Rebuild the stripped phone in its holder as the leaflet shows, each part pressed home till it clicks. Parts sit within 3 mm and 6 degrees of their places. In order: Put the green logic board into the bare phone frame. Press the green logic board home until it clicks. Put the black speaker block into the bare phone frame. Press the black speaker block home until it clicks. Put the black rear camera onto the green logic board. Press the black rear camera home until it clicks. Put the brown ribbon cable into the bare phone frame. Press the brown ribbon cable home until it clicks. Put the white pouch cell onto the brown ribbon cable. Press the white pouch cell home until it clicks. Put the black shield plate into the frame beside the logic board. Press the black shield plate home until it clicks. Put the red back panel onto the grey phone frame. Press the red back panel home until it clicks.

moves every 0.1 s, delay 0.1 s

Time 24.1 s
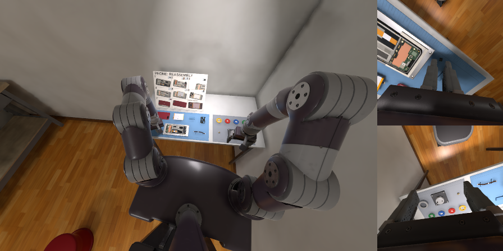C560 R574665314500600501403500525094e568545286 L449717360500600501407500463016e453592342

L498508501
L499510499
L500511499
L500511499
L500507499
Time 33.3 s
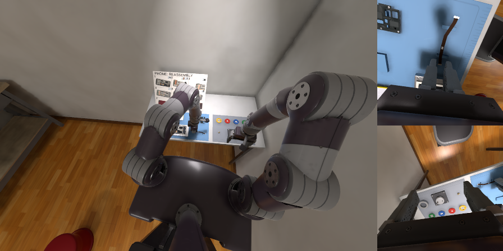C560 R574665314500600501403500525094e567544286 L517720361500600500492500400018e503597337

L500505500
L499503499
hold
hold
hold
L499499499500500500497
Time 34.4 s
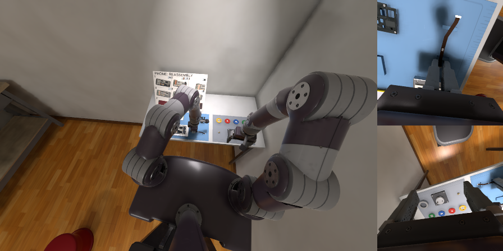C560 R574665314500600501403500525094e567545286 L517722361500600500492500400011e503600337

hold
hold
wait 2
L499494500500500500496
L497487500500500500497
L489480501
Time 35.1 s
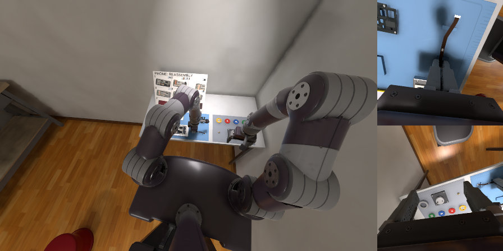C560 R574665314500600501403500525094e567544286 L517721361500600500492500400008e503599337

Re500500500 L480476502e486476505
L470479504500501500500
L463485504
L460491505
L459493506500500500500
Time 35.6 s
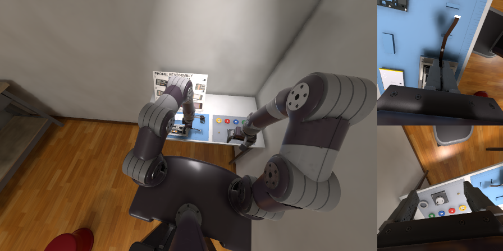C560 R574666314500600501403500525094e567545286 L505712363500600500491500400008e495589340

L459498505
L459501505
L459505505
L461508505500500500500
L467512504
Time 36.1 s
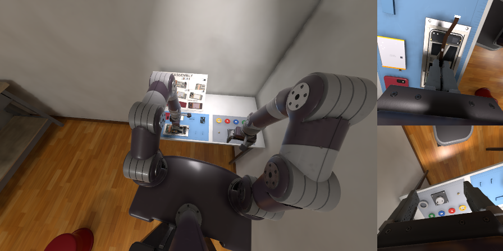C560 R574666314500600501403500525094e567545286 L484711366501600500491500400008e479588343

L475514503
L486512501
L495508500
hold
hold
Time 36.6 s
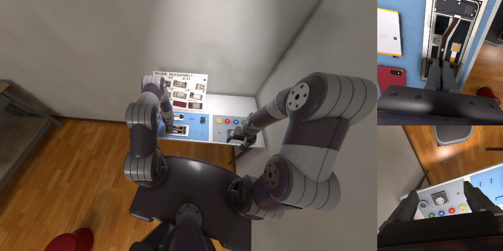C560 R574666314500600501403500525094e568545286 L473717368501600500491500400008e471594345

L500499499
hold
hold
L500502499
L501504499
L501504499
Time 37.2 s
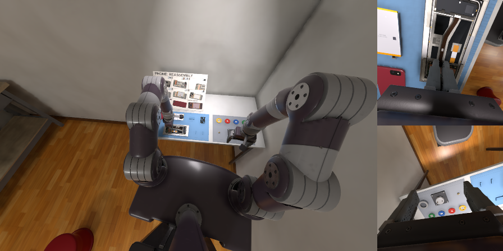C560 R574666314500600501403500525094e567545286 L472718368501600500491500400008e471594346

L500502499
hold
hold
hold
L500499499500500500505
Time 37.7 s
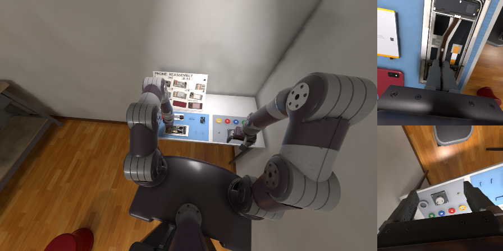C560 R574666314500600501403500525094e567545286 L473719368501600500491500400008e471595346

hold
hold
hold
L501498499
L501496499
L507496499
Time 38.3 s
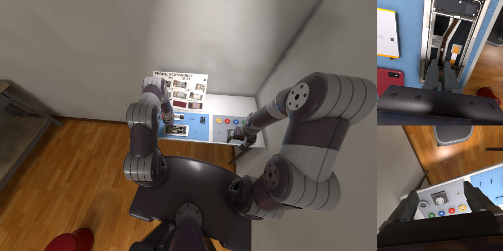C560 R574666314500600501403500525094e567545286 L473719368501600500491500400013e471595346

L515496498
L521498497500500500487
L522499496
L519501497
L511501498500500500500
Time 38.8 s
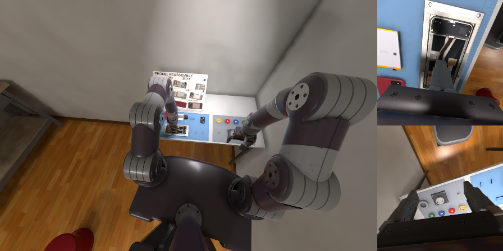C560 R574666314500600501403500525094e567545286 L481718367500600500491500400000e477594345

L504502499
L501502499
L500503499
L500503499
L500503499
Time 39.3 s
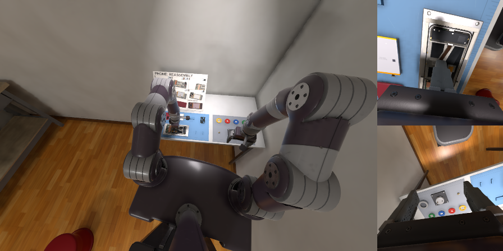C560 R574666314500600501403500525094e567545286 L483720367500600500491500400000e480596345

L500503499
hold
hold
hold
L500497499
L500490500500500500540
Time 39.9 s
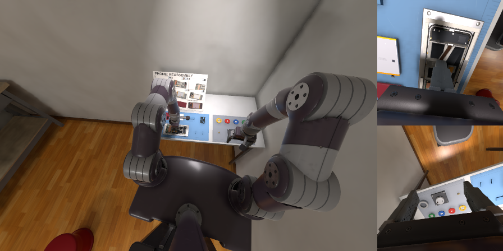C560 R574666315500600501403500525094e567545287 L483720367500600500491500400000e479597346

L500482510500500500540
L501479521500500500540
L501483532500499500530
L501491539
L501498542
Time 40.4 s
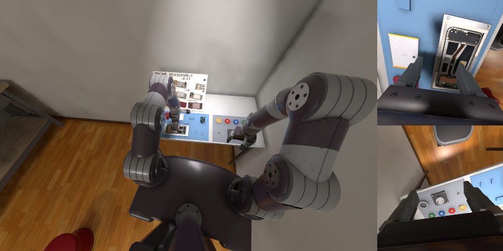C560 R574666315500600501403500525094e567545286 L484712377500600500492500400070e479592346

L501502541501499500500
L501506535501499500500
L501510527
L500510516
L500507506
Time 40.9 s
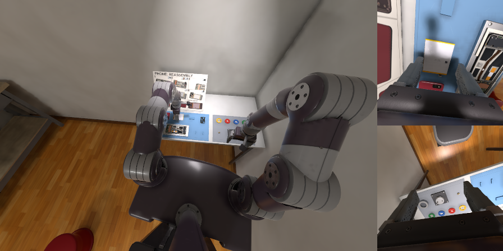C560 R574666314500600501403500525094e567545286 L484716395500600499493499400070e478604349

hold
hold
L500499499
hold
L500500499
L501504499
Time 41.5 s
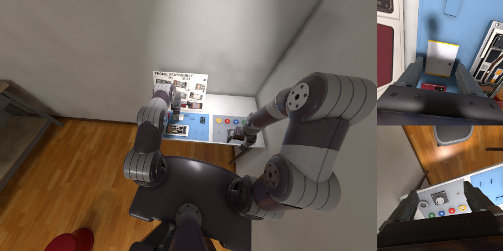C560 R574666314500600501403500525094e567545286 L484717396500600500493500400070e478607350

L501509499
L501510499
L501508499
L500504499
L500502499
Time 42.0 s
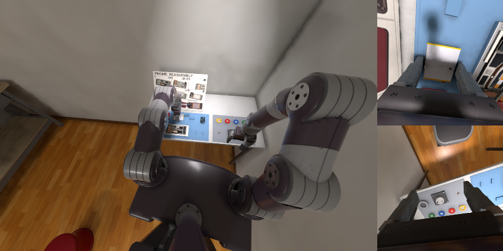C560 R574666314500600501403500525094e567545286 L485721396500600500493500400070e478611350

L500501499
L500500499
hold
hold
L500499499500500500496
hold
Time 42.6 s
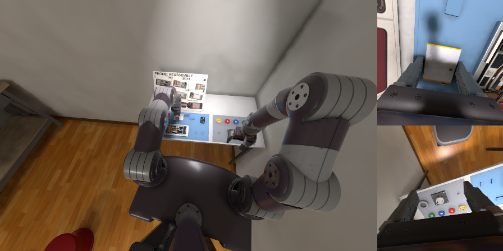C560 R574666314500600501403500525094e567545286 L485722396500600500493500400069e478612350

L500499499500500500496
hold
L500499499500500500496
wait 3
L500493499
L500486497
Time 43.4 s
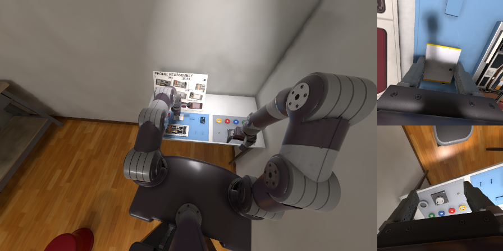C560 R574666314500600501403500525094e567545286 L485722396500600500493500400062e478613350

L499480488
L499477476
L499480464
L499486455
L498495451499501500500
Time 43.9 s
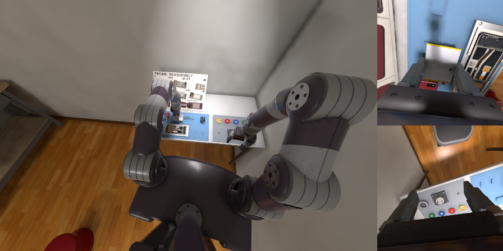C560 R574666314500600500403500525094e567545286 L485713387500600501493501400062e478598348

L498502452
L499508461
L499511472
L499511484499501500500
L500507493
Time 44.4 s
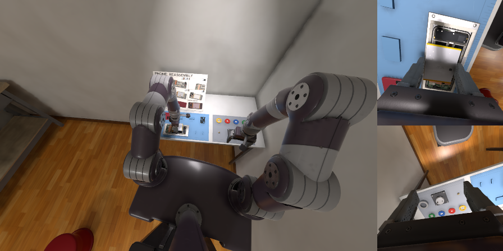C560 R574666314500600501403500525094e567545286 L484715367500600500492500400062e480592344

L500503497
hold
hold
L500502499
L500504499
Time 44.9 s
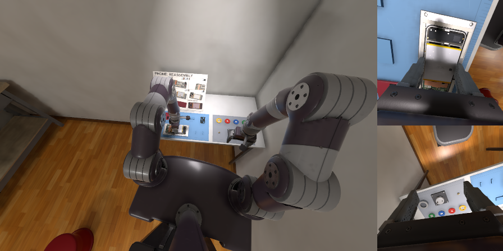C560 R574666314500600501403500525094e567545286 L484718365500600500491500400062e480593344

L500504499
hold
L500500499
hold
hold
L500499499500500500510
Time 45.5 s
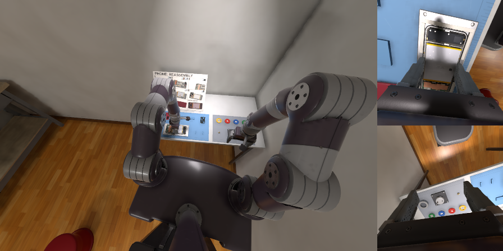C560 R574666314500600501403500525094e567545286 L484719365500600500491500400062e480595345

L500499499500500500505
hold
hold
L499498500
L499494499
L500492499
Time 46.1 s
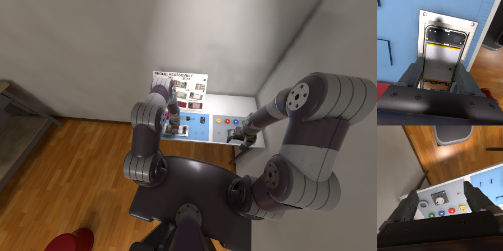C560 R574666314500600501403500525094e567545286 L484719365500600500491500400067e480595344

L500494499
L500497499500500500465
L499500499
L499501499
L500502499
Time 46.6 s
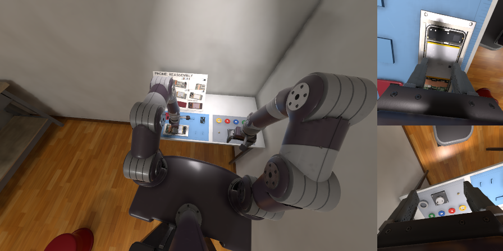C560 R574666314500600501403500525094e567545286 L484717365500600500491500400035e479593344

L500502499
L500502499
L500503499
L500505499
L500506500
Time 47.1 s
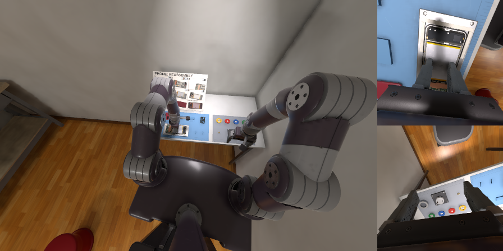C560 R574666314500600501403500525094e567545286 L483719365500600500491500400032e480595344

L500508499
L500509499
L500508499500500500500
hold
hold
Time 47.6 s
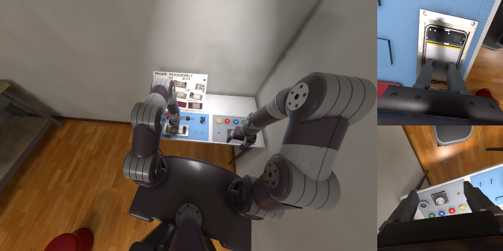C560 R574666315500600501403500525094e567545288 L483719366500600501491501400032e480596346

L500502499
L501496500500500500539
L509486503
L519478508
L533479514
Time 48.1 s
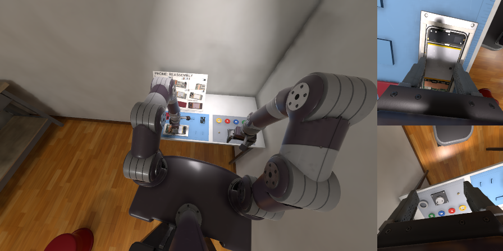C560 R574666314500600500403500525094e568545286 L485717365500600501491501400070e481593343

L544485519
L551491523
L552496524
L552499524500500500500
L551501523
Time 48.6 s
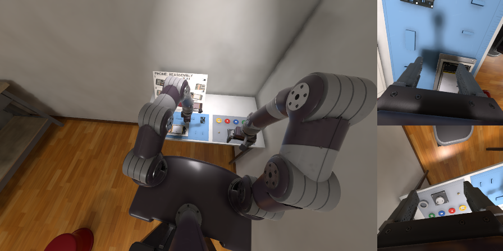C560 R574666314500600501403500525094e567545286 L507710376500600500491500400071e494593342

L549505522
L545508520
L536512516
L525513511
L513511506
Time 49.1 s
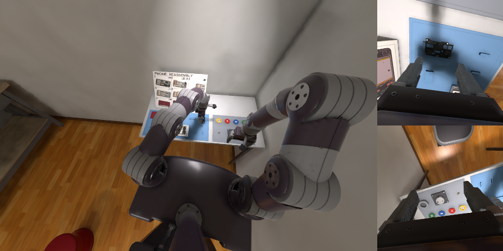C560 R574666314500600501403500525094e567545286 L531713387499600500491500400071e506610341

L505508502
hold
hold
L499499500
hold
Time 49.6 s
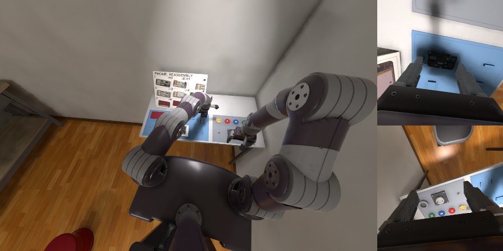C560 R574666314500600501403500525094e567545286 L535717388500600500491500400071e507617340

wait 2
L500501497501500499500
L501503495501500498500
L501505495501501498500
L500507498
L500508499
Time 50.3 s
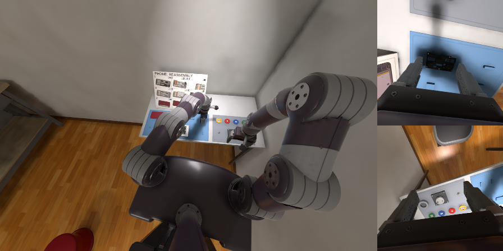C560 R574666314500600501403500525094e567545286 L536719387502600501491502400071e507617340

L500508499
L499506499
L499503499
hold
hold
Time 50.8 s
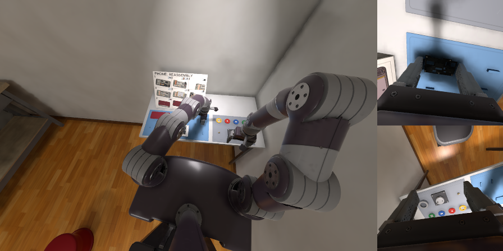C560 R574666314500600501403500525094e567545286 L536722387502600502490502401071e507621340

L500500499500500500496
hold
L499500499500500500496
hold
L499500498499500499496
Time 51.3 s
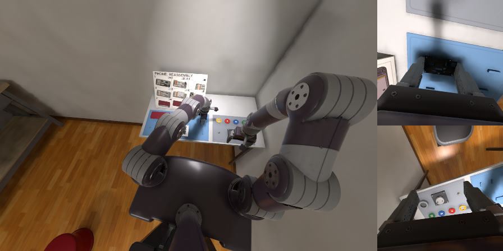C560 R574666314500600501403500525094e567545286 L536722387502600502490502401064e507621340

hold
hold
L499500498
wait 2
L499494498
L497488498
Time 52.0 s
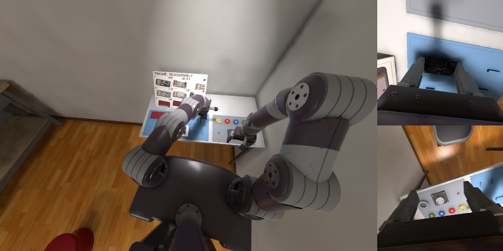C560 R574666314500600501403500525094e567545286 L536722387502600502490502400063e507621340

L488480496
L477478492500500501506
L466480489
L458484486
L454488485
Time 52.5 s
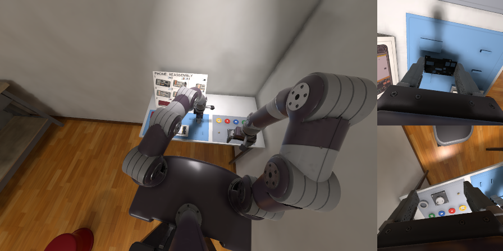C560 R574666314500600501403500525094e567545286 L525713384502600502490502401063e503606341

L454492485
L454495485499500501500
L453496484
L453497484499500501500
L454499485499500501500
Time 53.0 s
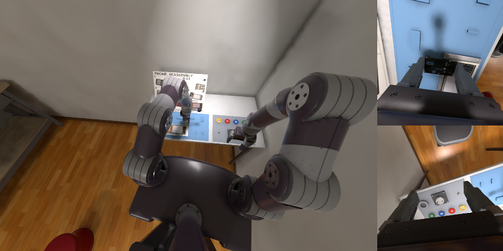C560 R574666314500600501403500525094e567545286 L501710377502600502490502401063e491593343

L454501485
L454503485499500501500
L454506485
L456509486
L464511488
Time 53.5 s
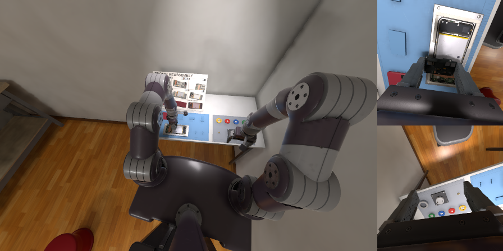C560 R574666314500600501403500525094e567545286 L478712370501600500490500401063e476590344

L473512491500500501500
L484510494
L493507497
hold
hold
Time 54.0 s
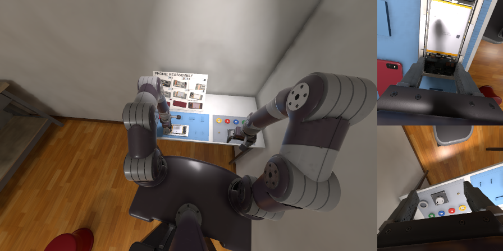C560 R574666314500600501403500525094e568545286 L468717366501600500490500401063e467593345

hold
hold
L500502499
L499504500
L499504500
L500502499
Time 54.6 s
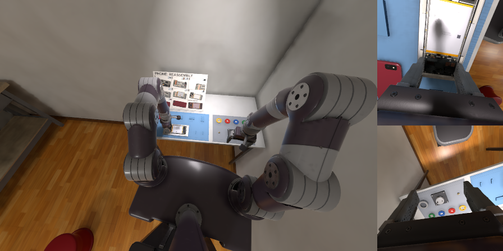C560 R574666314500600501403500525094e567545286 L467719367500600500490500401063e467595345

hold
hold
hold
L500500500500500500510
L500500500500500500505
hold
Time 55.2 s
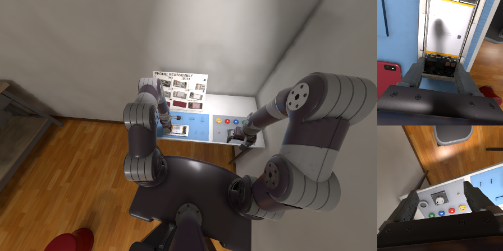C560 R574666314500600501403500525094e567545286 L467719367500600500490500401071e467595345

hold
L500499499
L500496499
L500492498
L500493498
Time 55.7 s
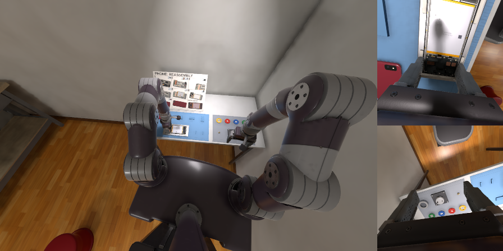C560 R574666314500600501403500525094e567545286 L467719367500600500490500401068e467595345

L500496499500499500462
hold
L499500499
L499501499
L500502499
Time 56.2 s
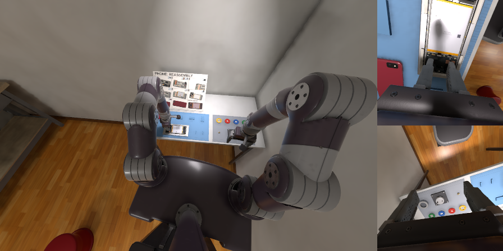C560 R574666314500600501403500525094e567545286 L467717367500600500491500400030e467594345

L500502499
L500503499
L500503499
L500504499
L500504499
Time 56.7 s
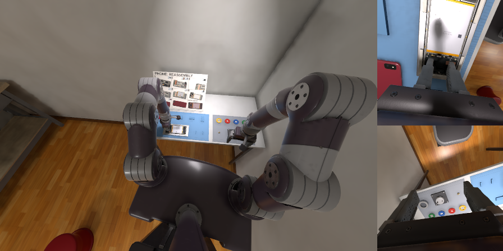C560 R574666314500600501403500525094e567545286 L467719367500600500491500400030e467595345

L500505499
L500505499
hold
hold
L500499499
L500493501500500500540
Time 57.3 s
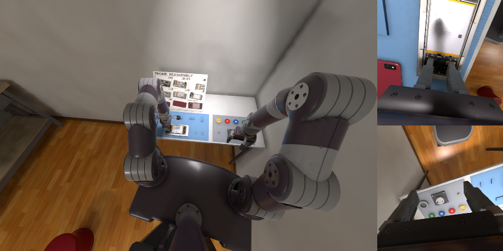C560 R574666315500600501403500525094e567545287 L467719367500600500491500400030e467596346

L496485510500500500540
L491479519500500500540
L487483527500499500513
L485489532
L484495534
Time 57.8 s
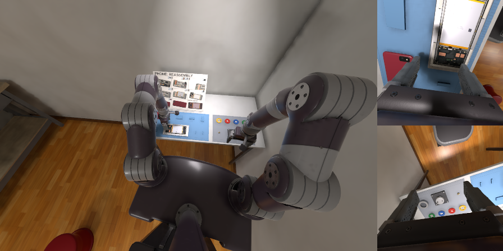C560 R574666314500600501403500525094e567545286 L464713374500600500491500400081e465592345

L484498534
L485502535
L485505533
L487508528
L490511522
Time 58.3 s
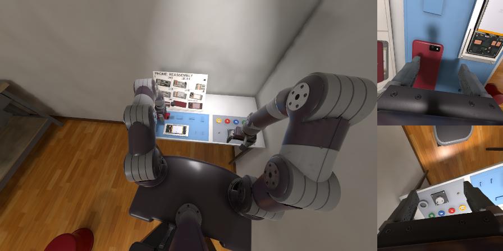C560 R574666314500600501403500525094e568545286 L456713392500600499491499400081e460601349

L494510513
L498508505
hold
hold
hold
